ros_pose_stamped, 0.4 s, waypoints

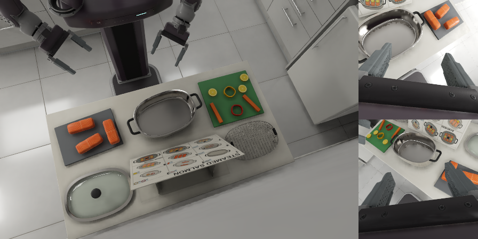R 289 -196 345, 54 60 -60, 71 -70 -5, 94. L 323 113 284, 47 -57 -68, -64 -75 18, 94. Base. Camera 840 -52 1128, -28 15 -95, 31 95 6
right_pose: {position: {x: 0.2889, y: -0.1964, z: 0.3452}, orientation: {x: -0.828, y: -0.336, z: -0.405, w: 0.195}}
right_gripper: {position: 0.0940}
left_pose: {position: {x: 0.3228, y: 0.1129, z: 0.2837}, orientation: {x: 0.871, y: -0.284, z: 0.338, w: 0.216}}
left_gripper: {position: 0.0940}
base: {forward: 0.0000, left: 0.0000, turn_left: 0.000}

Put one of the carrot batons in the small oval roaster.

right_pose: {position: {x: 0.2885, y: -0.1940, z: 0.3457}, orientation: {x: -0.827, y: -0.337, z: -0.405, w: 0.193}}
left_pose: {position: {x: 0.3227, y: 0.1151, z: 0.2835}, orientation: {x: 0.870, y: -0.283, z: 0.339, w: 0.217}}
base: {forward: 0.0206, left: -0.0425, turn_left: 0.040}
